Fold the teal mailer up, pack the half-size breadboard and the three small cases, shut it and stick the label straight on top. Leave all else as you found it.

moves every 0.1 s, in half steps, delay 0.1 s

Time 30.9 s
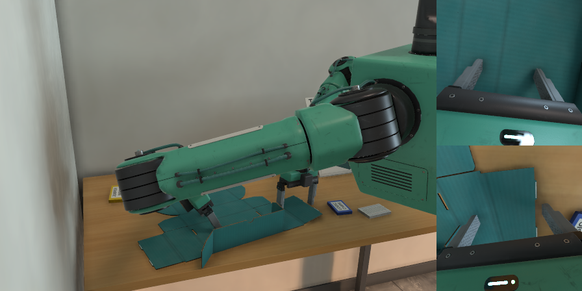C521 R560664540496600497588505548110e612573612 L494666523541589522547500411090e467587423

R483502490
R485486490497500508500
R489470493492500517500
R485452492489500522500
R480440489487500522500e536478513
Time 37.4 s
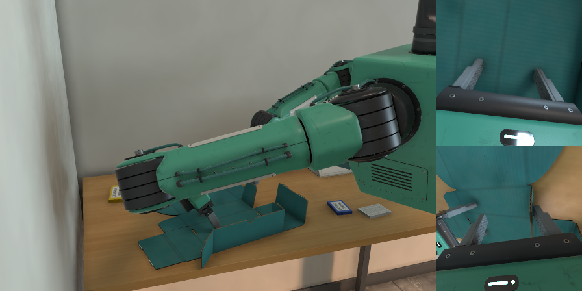C521 R515652548463591480580542543080e609575610 L494666523541589521546500411090e467587423

R461538479e456524474
R470540484502500498500e465524477
R483506492506500487500e459494477
R494464497513500476500
R498432500518500469500
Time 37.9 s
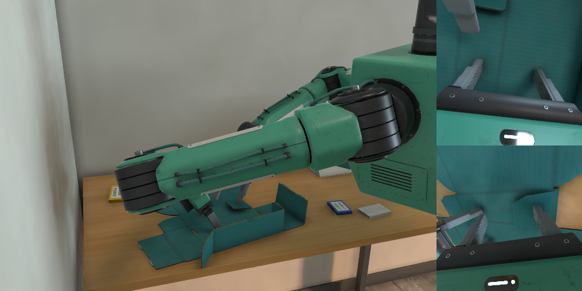C521 R506658543467593482581538544080e598579604 L494666523541589521546500411090e467587423

R503426506518500467500 L507526495
R507438539511500476500 L507494495
R516458574506500487500e518464516 L506464501498502502510
R524480600503500494500e542478529 L491456538500500502500e494480533
R529490607503500495500e544490528 L476470572
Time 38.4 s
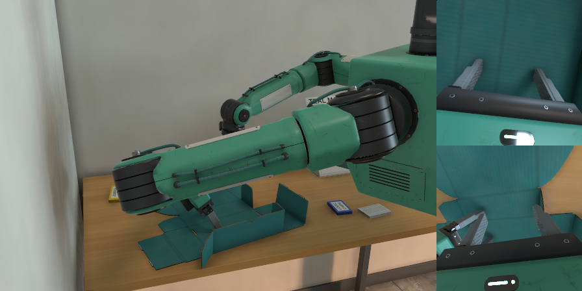C521 R507644551488599493587514547080e592565602 L494664523541589521546499411093e467586423

R529504611503500495500e544500526 L466490591500498500500
R525514610503500494500 L464500594
R521540592503500494500 L467512583500498500500
R518564570503500495500 L471522571
R513592537503500495500 L483530541
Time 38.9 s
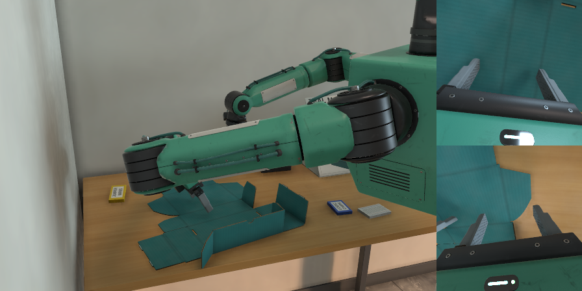C521 R512646578493600496587509548080e603565608 L486661544541589521547499412100e468586442

R506600513e482552484 L496528515
R502578498 L500530498
R502544498 L501528496
R502520500 L501530496
hold
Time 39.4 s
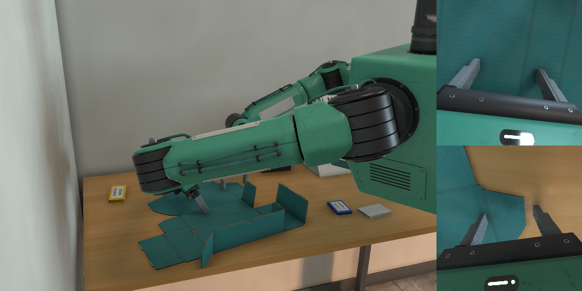C521 R514666583495600497588506548080e601576606 L484666550541589522547500412099e471590448

hold
R483506490
R467502480
R467502480
R485502490
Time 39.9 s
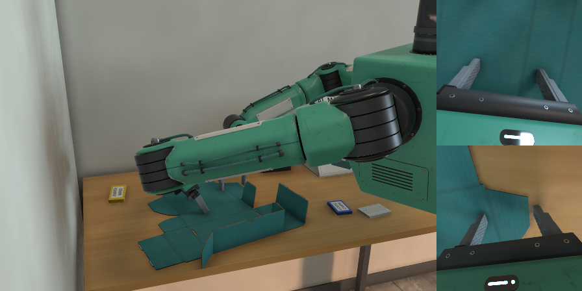C521 R511666581496600498588505548081e598576604 L484666550541589522547500412099e471590449

R489496493
R489492491
R489484491
R488478489
R486474490
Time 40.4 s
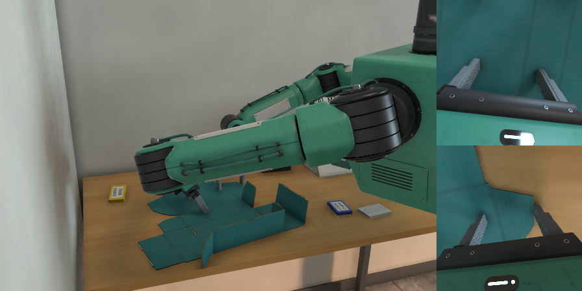C521 R510665581496600498588504548083e597576603 L484666550541589522548500412099e471590449

R484474488
R480472487
R482476486
R502504498499500504506e509500505
R523534509e524510513
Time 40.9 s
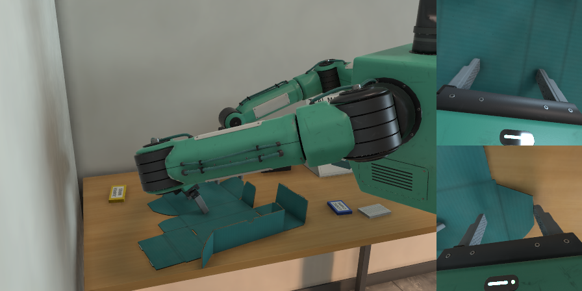C521 R509659580496600498588504548083e596573604 L484666550540589522548500412099e471590449

R523542507
R506528501498500500500 L503530495498500502500
R489512495
R483502492
R485488492495500509500
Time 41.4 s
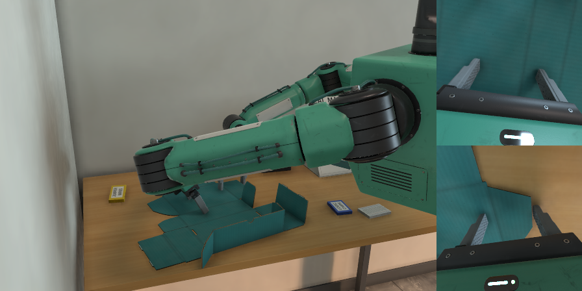C521 R511666581495600497588506548080e598576604 L484666550541589522548500412099e471590448

R487476492490500517500
R487460492486500528500
R485450490482498533500
R480446489481498537500e558500526
R474452485481500535500e545506518
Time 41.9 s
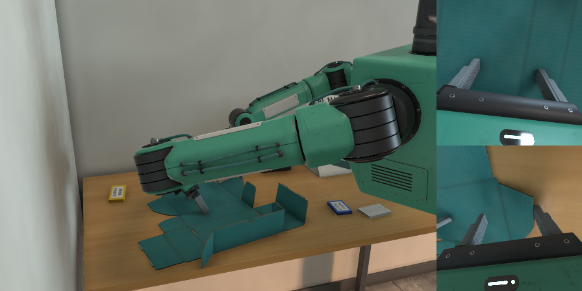C521 R509658580479597489585524546081e606576609 L484666550540589522548500412099e471590449

R461472477487500524500e506510501
R448496471
R439510466
R439518468
R450534473
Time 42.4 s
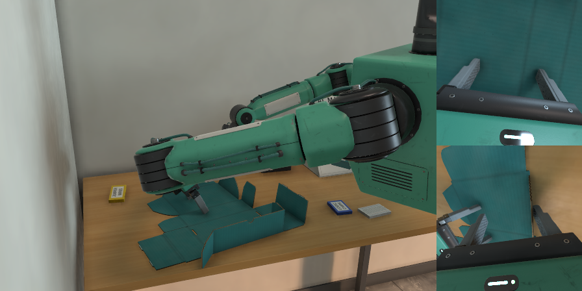C521 R499653574464591480580541544080e606578608 L484666550540589522548500412099e471590449

R461548479498500502500
R478540489
R493520495
R498510498
hold
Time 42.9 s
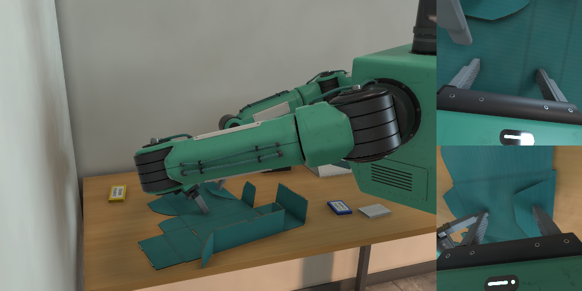C521 R491660570463591480580542543080e598583603 L484666550540589522548500412099e471590449

R498508498
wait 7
R498504498500500500500
R498480498507500489500e475474491
R498452498513500476500e455446484
R498428500516500470500e446432477
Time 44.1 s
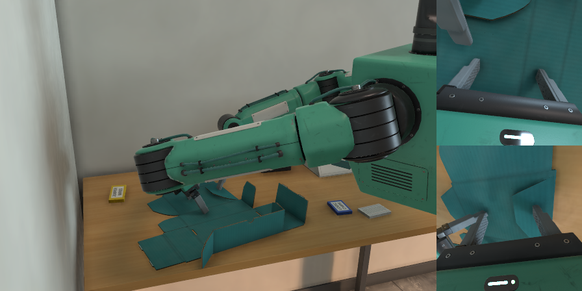C521 R491659570467593482581537544079e595581602 L484666550540589522548500412099e471590449

R500424502516498470500
R497438508511486480500
R494462515507474491500
R491482521504466497500
R489492524502462498520
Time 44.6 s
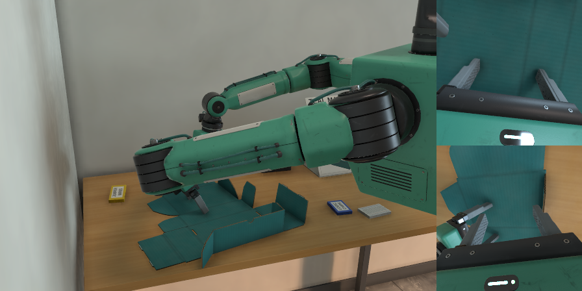C521 R490643571487599492582515555079e586568597 L484666550541589522548500412099e471590449

R489498526502462498500
R487500526502462500500
R487500526504462499500
R488502528504462499500e482502484
R490504528504462497500e479502483 Le505508505
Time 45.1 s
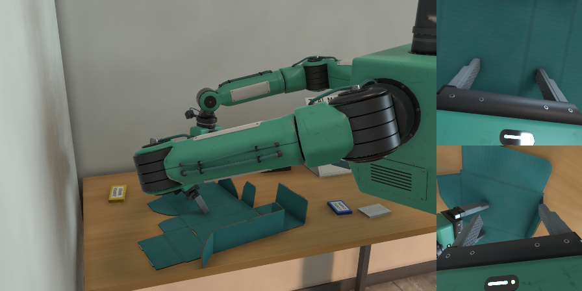C521 R487642577491599491558513580099e583570594 L484666550540589522548500412099e471590449

R490504528502462498500e481506480
R487504526502464500500
R489508526504464499500
R489510524504462499500
R491514523502462500500
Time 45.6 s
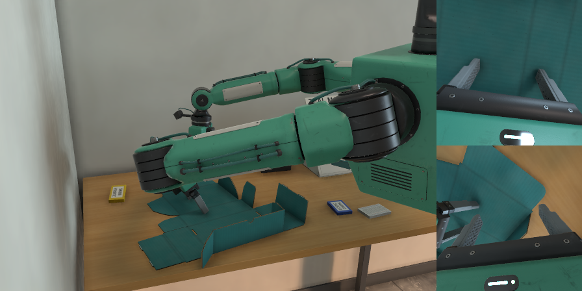C521 R484643584495599491528510595099e578571590 L484666550540589522548500412099e471589449

R491516521502462498500
R493520519504462497500
R494524515504462499500
R498528512504462499500
R497528508502462500500
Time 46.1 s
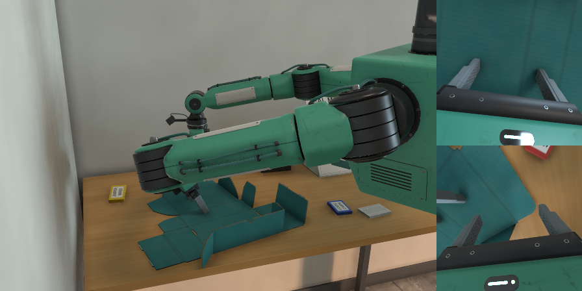C521 R481648589499600492494508599099e573575584 L484666550541589522548500412099e471589449

R499528506502464500500
R501530504504464499500
R503532504504464499500
R502546502502470498500
R502560502502480498500
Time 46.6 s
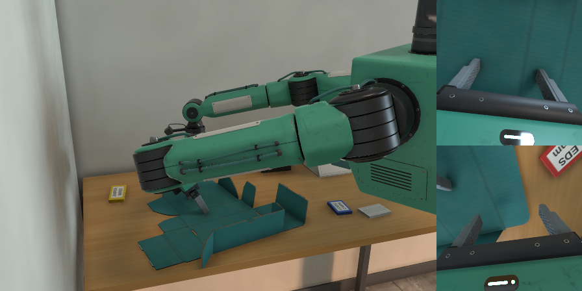C521 R481655591501600495461505592099e570580579 L484666550541589522548500412099e471589449

R502556500502490500500
R502538502
R502518502
hold
hold
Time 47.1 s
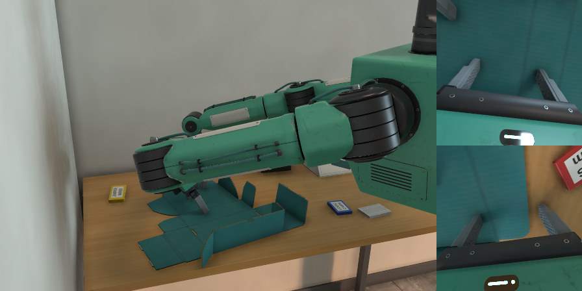C521 R481666591502600496453504588099e567586572 L484666550540589522548500412099e471589449

R509504479e511492519
R515502460
R515502464
R507502481
R504498487
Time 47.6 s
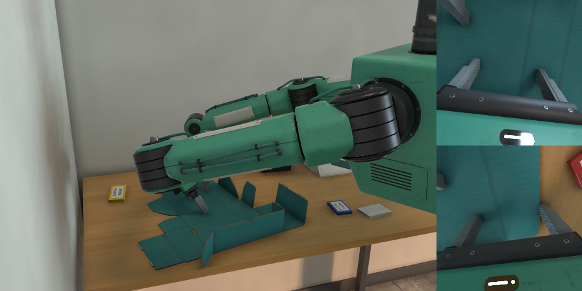C521 R482666586501600497453503588102e570584578 L484666550541589522548500412099e471589449

R504492487
R504486487
R506482485
R506478485
R508476483496498499507
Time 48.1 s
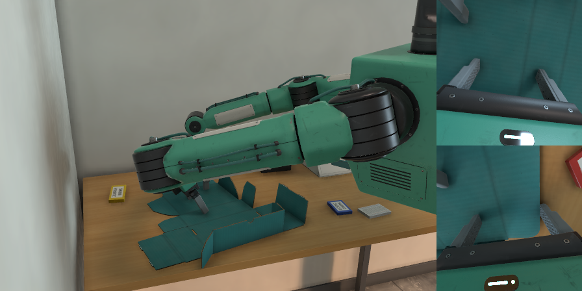C521 R483664586501600498453503588103e571582580 L484666550541589522548500412099e471589449

R507474479
R505478481
R494508503
R483538526
R485542522
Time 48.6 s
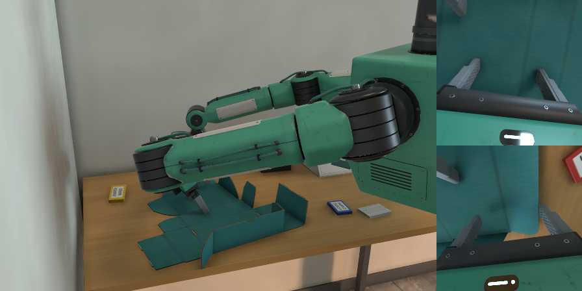C521 R483659585502600497452504588100e572580581 L484666550540589522547500412099e471589449

R497526508
R507512493
R512502486500502500500
R508490487494502497500
R505476491489500493500
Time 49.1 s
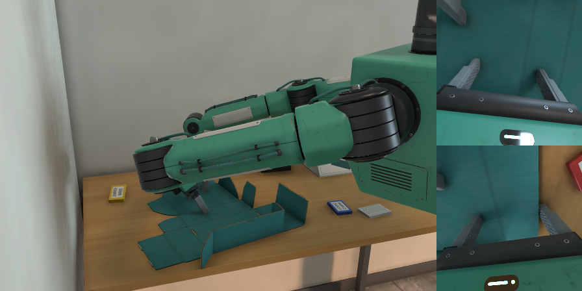C521 R482666586502600496452505588100e570585577 L484666550541589522547500412099e471589449

R508462487489500493500e498480502
R510450483e507470521
R515448474496500499500e519468534
R518452469496500499500e518472532
R523468461496500499500
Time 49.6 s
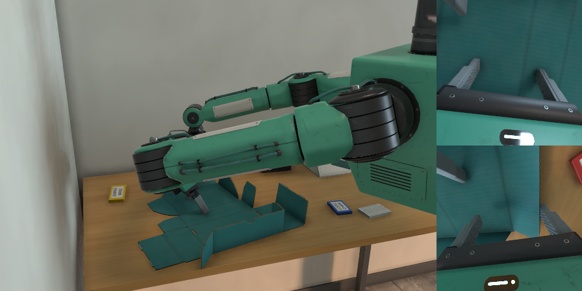C521 R484656583506599490453512587100e571579581 L484666550541589522547500412099e471589449

R524486456496500499500
R526506452
R527520450
R526530452
R524530456500500498500
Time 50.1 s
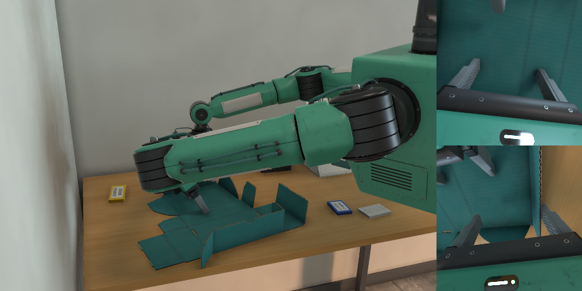C521 R490653572506599489453513587100e577577588 L484666550541589522547500412099e471589449

R514502472506500503500e507492509
R505470491511500507500e506466513
R500466500509500505500
hold
hold
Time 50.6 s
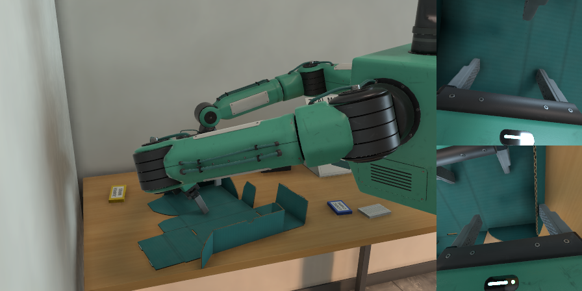C521 R493651566502600495453505588100e580573591 L484666550541589522547500412099e471589449

R500500500
R500496500
R498482502
R500474502498498502484 L504524497
R516502486496500515500 L503492495
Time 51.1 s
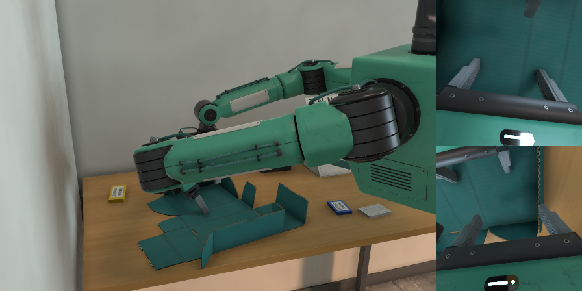C521 R493648566502600495453505588099e579572591 L484666550541589522547500412099e471589449

R534542467494500527500 L503460495498496502500
R544572468492500529500 L504440499496484503500
R542578480492500527500e557550533 L502442500492474503500e489460495
R529564492494500517500 L494460499488466502500
R512542498 L486472500486464502480
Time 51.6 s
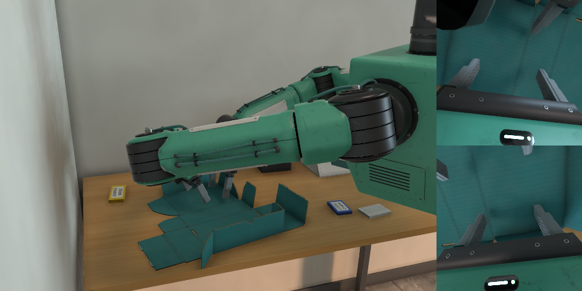C521 R501662561482598490452500588084e592579600 L484656550536590523559497419100e468584446

R500532500 L478484501486464502500
R500530500 L472488502488464502500
R502532500 L468494502488464502500
L466498503488464502500
L466500505486464502500
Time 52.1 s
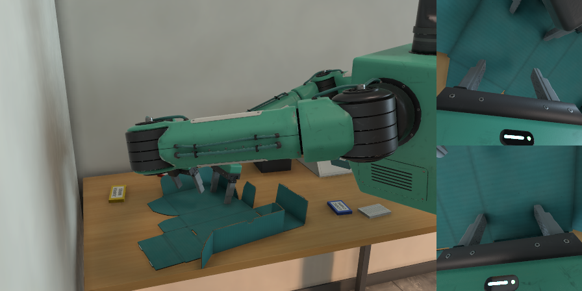C521 R501665561480597488452501588084e594582600 L477652550527593523582490443080e467578446

L466500505486462504500e500480518
L466500505488462504500
L466500503488464502500
L466502501486464502500
L466502503486464502500
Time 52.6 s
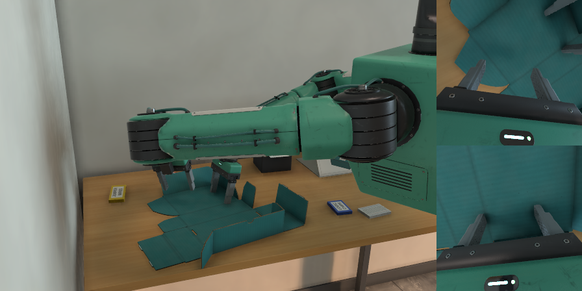C521 R501665561480597489452501588084e594582600 L468652550519596520596487475080e468575450

L466502503488464504500
L466502503488464504500
L466502501488462502500
L468504502486462502500e508492529
L470508500486464502500e509492533
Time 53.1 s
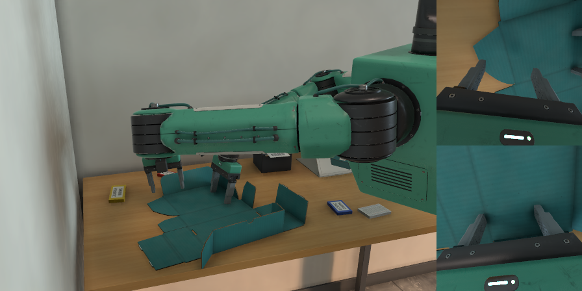C521 R501665561480597489452501588084e594582600 L459652551511598514599487510080e469573454

L470512502486464504500
L474518502488464504500
L480528499488466502500
L488548500490472501500
L492562499494480501500
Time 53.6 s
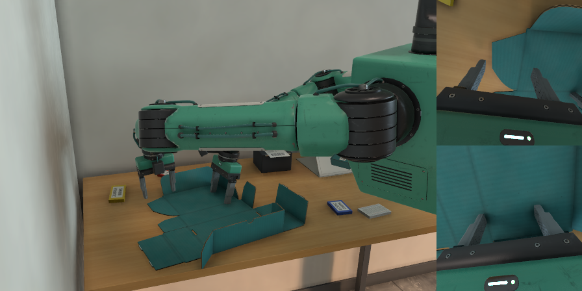C521 R501665561480597489452501588084e594582600 L453657551506600505591492542080e471573461

L498556500496490503500
L498538498
L500518502500500500500
L500508500
hold
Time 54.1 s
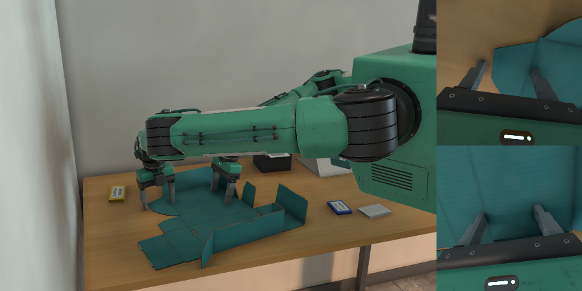C521 R501665561480597489452501588084e594582600 L452667551505600503587495548080e474579465

hold
L515504508
L528502514502502498500e503496510
L528502512
L515500506
L511496505
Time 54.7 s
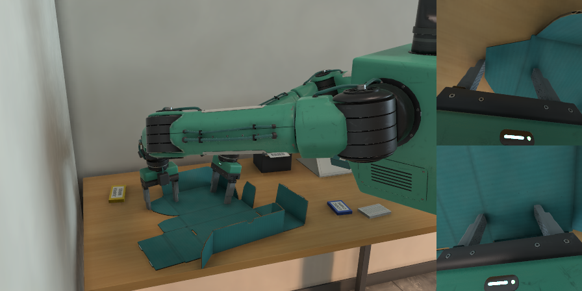C521 R501665561481597489452501588084e594582600 L455667552504600503588495548082e474578466

L511492505
L513486504
L513482506
L515478506
L517476508
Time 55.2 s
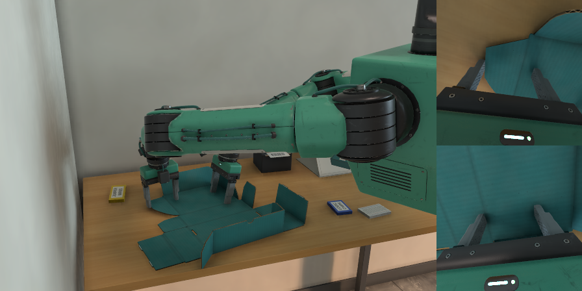C521 R501665561481598489452501588084e594582600 L455664552504600503588495548082e473577465

L519474509
L519478507
L498506498
L478536487
L478542489
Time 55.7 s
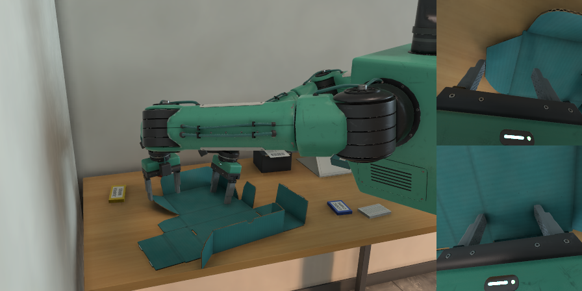C521 R501665561481597489452501588084e594582600 L456660553504600503588495547081e473575465

L494528497
L511512507
L517502510
L515490508503500492500e502496500
L511476507510500483500e495496491
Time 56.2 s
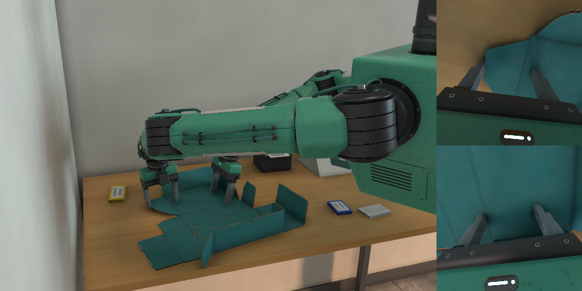C521 R501665561480597489452501588084e594582600 L455666552505600503588494547081e474579465

L513462506515500474500
L515450508518500467500
L519446509519502463500
L524452513517502465500
L537474519511500478500
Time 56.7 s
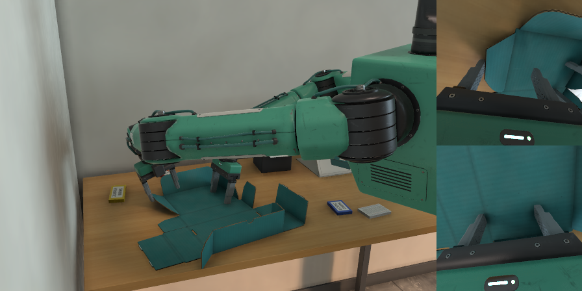C521 R501665561481597489452501588084e594582600 L458656554528595515584469545081e471579460

L550496527505500491500
L561510532e509506521
L561520532e511508525
L552534527e514518526
L539548521e517530522
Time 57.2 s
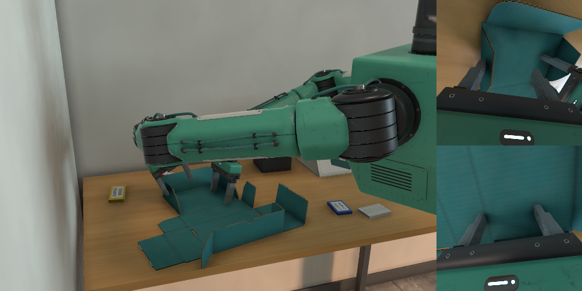C521 R501665561480597489452501588084e594582600 L470654560536591520580459543080e472581462

L522540511e512524516
L506524503e507512509
hold
L500506500
hold
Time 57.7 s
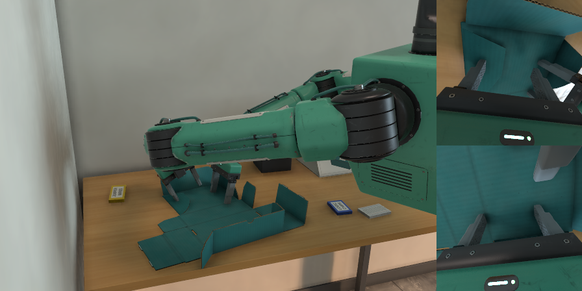C521 R501665561480597489452501588084e594582600 L475661563536591520580459543080e474584465

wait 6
L500502500500500500500
L500480500493500511500
L500452498487500524500
L498428500484500532500
R502526500 L495424493482500533500e497422521
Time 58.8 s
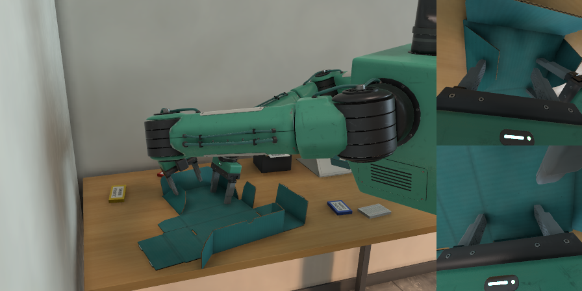C521 R501665561480597489452501588084e594582600 L476654563526596514584471545080e474579466

R502494500 L489438467487500522500e488434487
R502460498502504500500 L481460438493500511500
R503442490502514500500 L474478413497500505500
R511444480500526500500 L477488402499500504500
R518468471500534498500e494480501 L476496400499500504500e478488416
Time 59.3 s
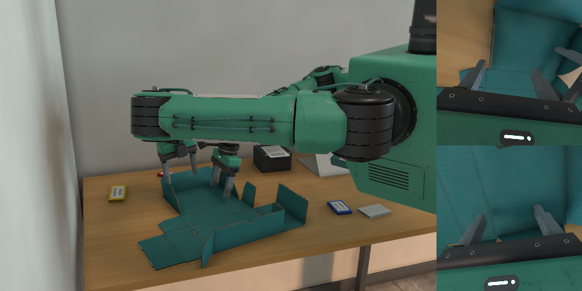C521 R501658560481598490458501591084e594578602 L471643550511599506587487547080e469565458

R520486469499538496460e492486497 L477502402497500505500e483488420
R521496465497540496460 L473508405e485492423
R521498465497540496460 L474518411496500503500
R523498463499538496470 L482546428497500505500
R523498463499538496500e486496490 L490570453497500505500
